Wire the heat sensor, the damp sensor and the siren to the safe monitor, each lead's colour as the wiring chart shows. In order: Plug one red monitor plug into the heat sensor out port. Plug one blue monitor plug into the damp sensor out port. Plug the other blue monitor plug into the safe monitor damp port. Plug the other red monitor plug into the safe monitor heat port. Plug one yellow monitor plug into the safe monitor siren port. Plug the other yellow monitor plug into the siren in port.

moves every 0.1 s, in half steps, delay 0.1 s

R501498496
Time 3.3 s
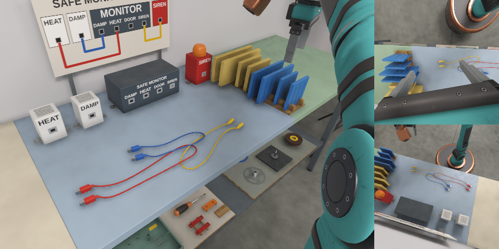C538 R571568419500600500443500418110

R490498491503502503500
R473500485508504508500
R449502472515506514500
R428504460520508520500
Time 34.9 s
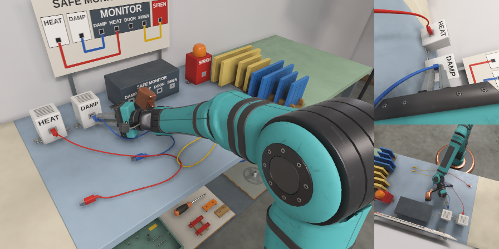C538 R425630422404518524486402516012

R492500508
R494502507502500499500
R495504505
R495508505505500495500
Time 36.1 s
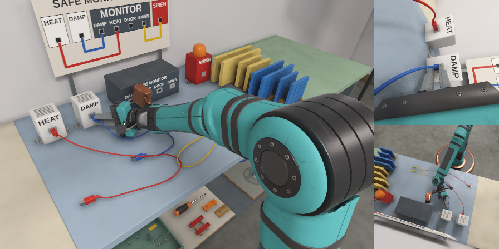C538 R423633424405522524479403508013

R487504509
R487504509
R485504509
hold
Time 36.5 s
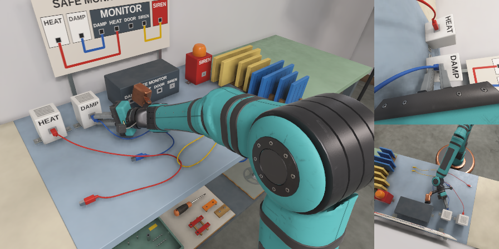C538 R422633425405523523478403508014

hold
R491504504
hold
hold
R491504504
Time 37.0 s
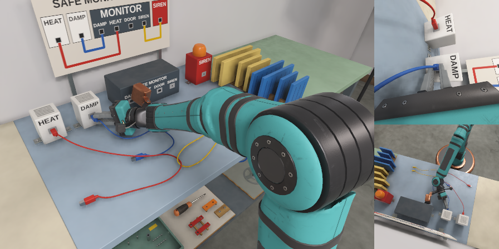C538 R422633425405522523479403508014

hold
R490504506
R490504506
hold
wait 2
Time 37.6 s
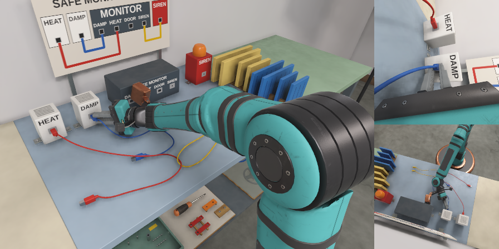C538 R421633426405522524479402508014

hold
R492506500
R491506502
R496504501
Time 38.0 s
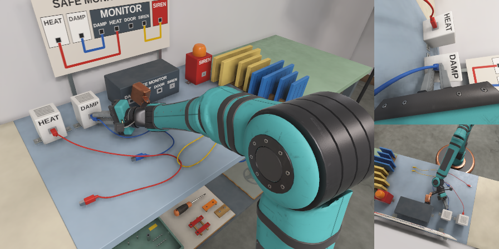C538 R421633426405522524479402508014

R501502498
R501502496
R502504494
hold
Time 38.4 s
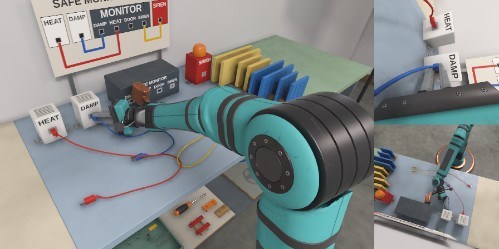C538 R421633426406522525479402507013

hold
hold
R501504496497498495514
hold
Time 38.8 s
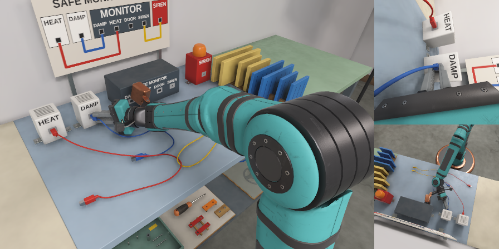C538 R421632426405522524480402507013

hold
hold
R507496496
R520494495500498500500
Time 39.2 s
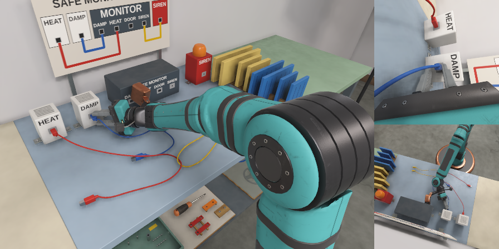C538 R421633426406524524478403508027

R531490492504494499500
R540486490511490497500
R540482490518482496500
R537480487524476494500
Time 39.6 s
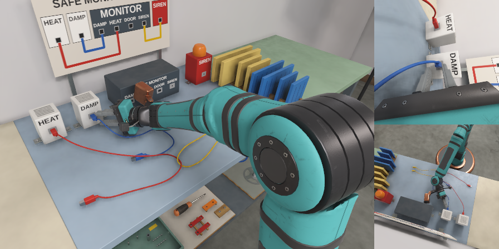C538 R425632425405524522477403506027

R533478484529472493500
R532474480533470492500
R531474477535468493500
R533474476535466493500
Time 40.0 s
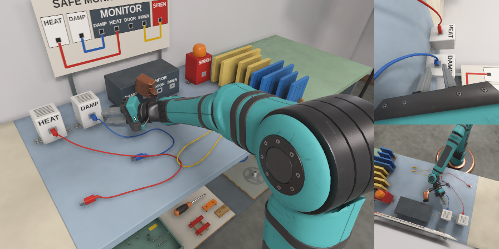C538 R431629423404525512474404488027

R533476476535466493500
R535478476536466491500
R536480474536466491500
R536482474534466490500
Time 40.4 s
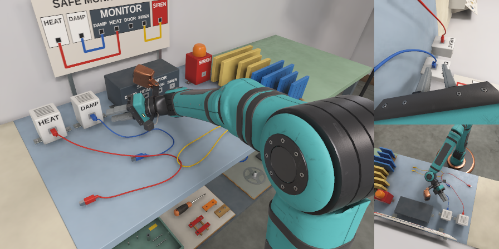C538 R436626420404528499474410464027

R536484474533466492500
R536486474533466492500
R536486472535464493500
R536488472536464491500
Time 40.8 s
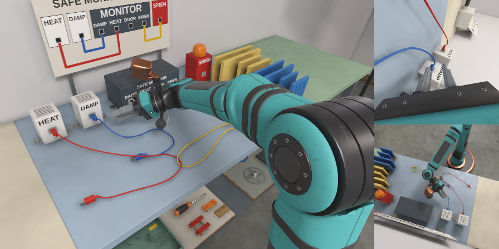C538 R442624416407534487479420443027

R538490473536466491500
R538490473534466490500
R538490473533466492500
R538492473533466492500
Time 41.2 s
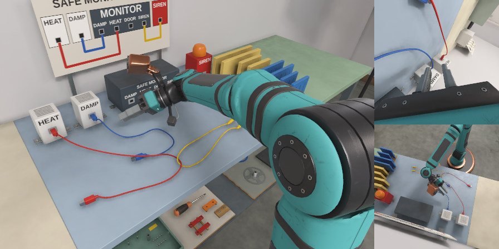C538 R448622412412542477488435425027

R538494473535466493500
R538494473536466491500
R540494473536466491500
R540496473534466490500
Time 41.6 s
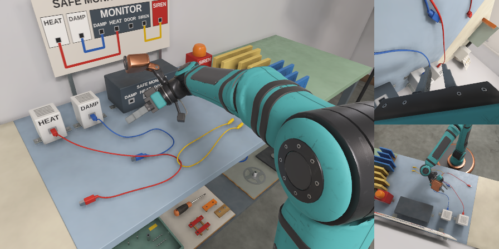C538 R454621408419551470501451413027

R540496473534466490500
R541498471534466490500
R539498471536466491500
R539500471536466491500
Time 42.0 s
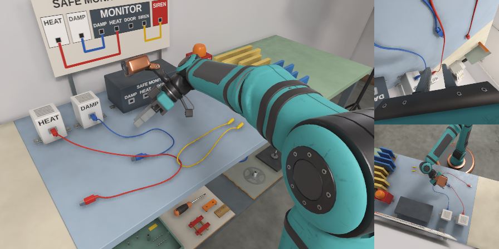C538 R460621404428561467516468407027

R539502469536466491500
R537504469534466490500
R533508468531468492500
R527510468529470493500
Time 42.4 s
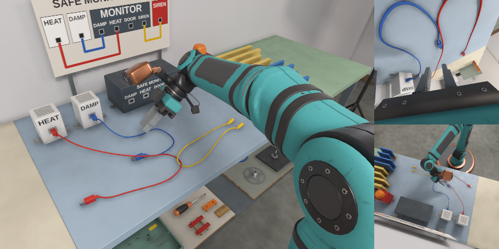C538 R467622400438571467533486407027

R518516472522476494500
R507518475518482494500
R499518481511488497500
R495514486507494498500
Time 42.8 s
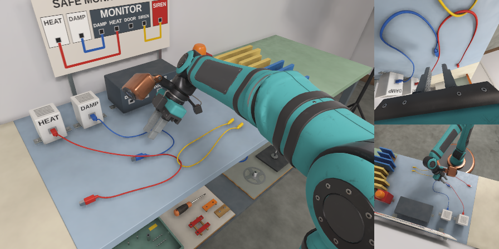C538 R470624395445578469546498411027

R496508491
hold
R499500496
hold
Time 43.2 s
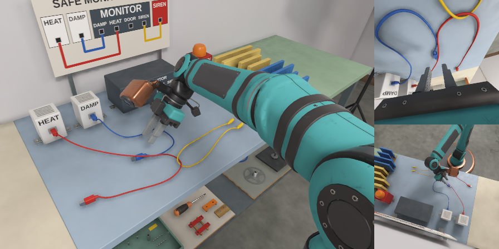C538 R469627394446579470548500413027

hold
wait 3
R497506497498498508490
R491516494494498515500
R487530493488498524500
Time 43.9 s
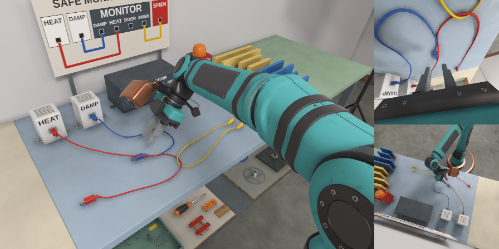C538 R469627394446579470549500413019

R486538490484498529500
R486542490481498532500
R486544490483498533500
R486542490487498526500
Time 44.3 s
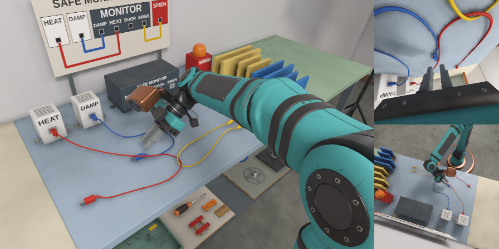C538 R467633393436567463550500413017

R490538491
R494528492
R496518493
hold
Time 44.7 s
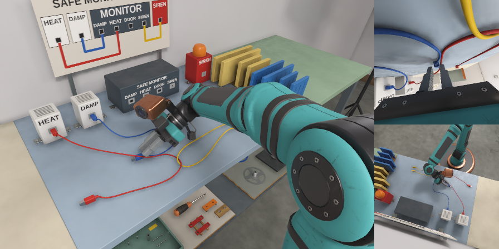C538 R465639392429557459550501414017

R499502498
hold
hold
hold
hold
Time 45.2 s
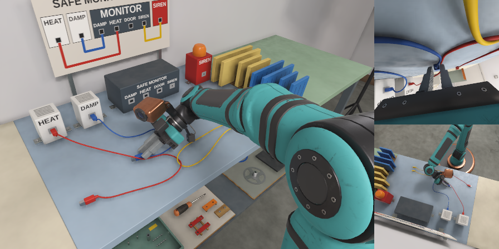C538 R465641391429557459551501414017

hold
R503498497
R503498497500500500489
hold
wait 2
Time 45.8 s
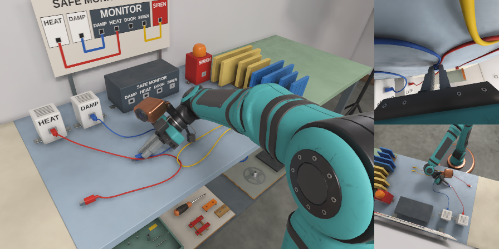C538 R465641391429557459550501414012

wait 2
R515490504
R527484513498502499500
R536476520489508501500
R536472520479514501500
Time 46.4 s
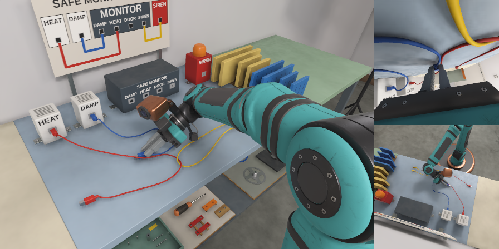C538 R467639393429557459550500413012

R534468519470520502500
R530466518464526503500
R525466523462528502500
R518466527460530504500
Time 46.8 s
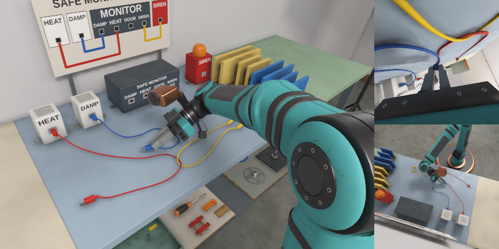C538 R473635396424550459540486409012

R512470534460530504500
R507474537460530504500
R501478542460530504500
R501482544460530504500
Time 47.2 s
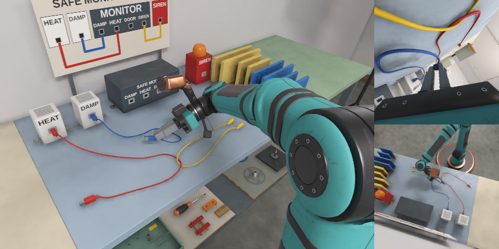C538 R475630402416539462525465410012

R499484543460530504500
R499486543460530504500
R497486543460530504500
R496488545460530504500
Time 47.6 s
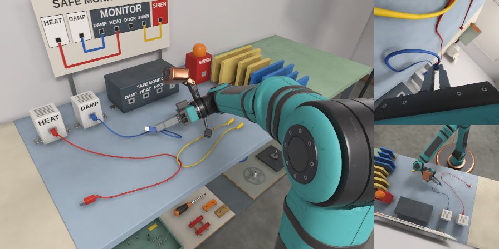C538 R474628410410529469511445417012

R496488545460530504500
R496490545460530502500
R496490545460530502500
R495490544460530504500
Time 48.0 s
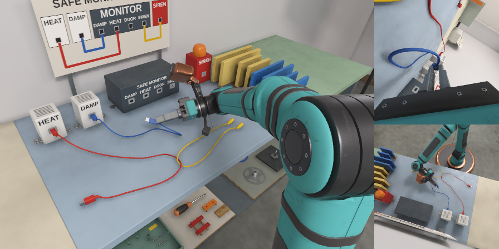C538 R474627417405522478499427431012

R495492544460530504500
R495492542460530504500
R495492542460530502500
R495492542460530502500
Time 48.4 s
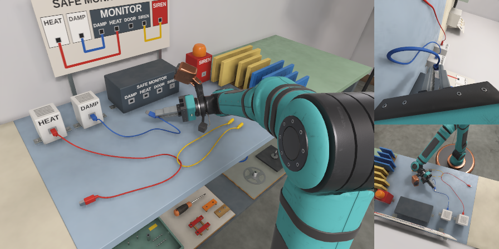C538 R473626425402516490491413451012

R495492542460530504500
R493494542460530504500
R493494542460530504500
R491494541460530502500
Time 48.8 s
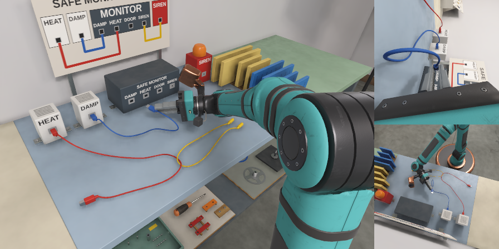C538 R472625432401514502486404474012

R489496541460530502500
R488498538460530502500
R486500536464528503500
R487500532468524502500
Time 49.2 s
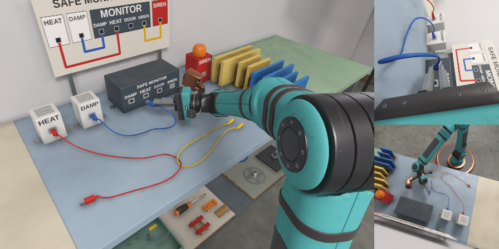C538 R470625439402515515485401500012

R487500527477518502500
R487502526484514500500
R487502519490508499500
R491502512
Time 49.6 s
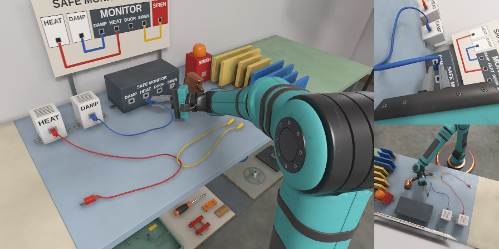C538 R468626444404517523486402514012

R495500505
R498498501
hold
hold
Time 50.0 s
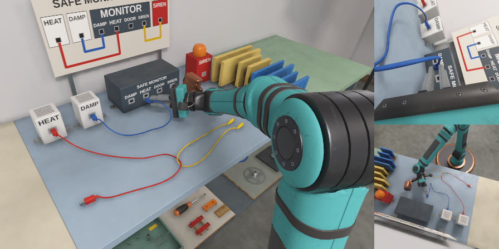C538 R467626445404517524486402516012

hold
R501498498
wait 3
R491500496499502502500
R481504493
R465508491
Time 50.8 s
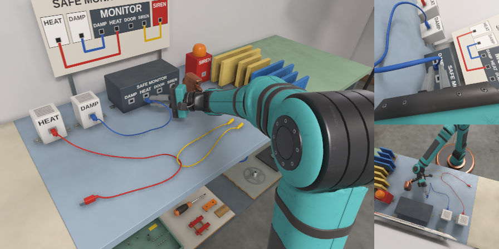C538 R466627445404517524487402516012

R456512493
R452512495
R454512500
R463510507
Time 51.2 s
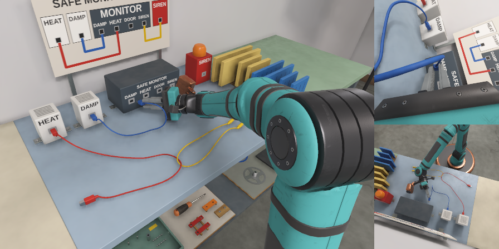C538 R459629445405517525487402516012

R470506511
R480504511
R487500511
R489500510
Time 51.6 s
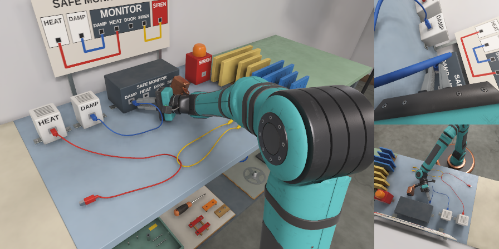C538 R454630447405517525487402516012

R492500508
R492502506502500499500
R495504503505500497500
R495508503506500493500
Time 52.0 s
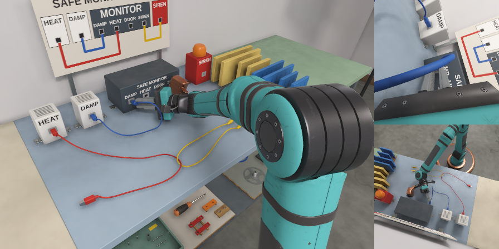C538 R453631448404517524487402516012

R495510503507498489500
R493514502507498487500
R494514500507498487500
R492514500505498489500
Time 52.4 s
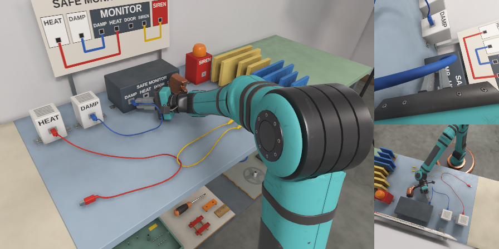C538 R453632448405519524483402511012

R494508500504498491500
R493506502
R491504504
R488502505
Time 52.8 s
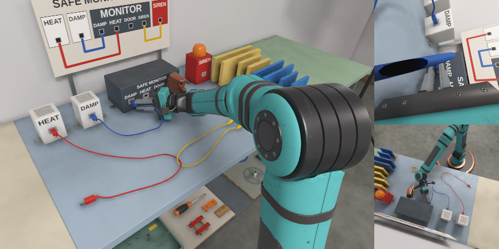C538 R452633449405522524479402508013

R488502507
R485502509
R485502509
hold
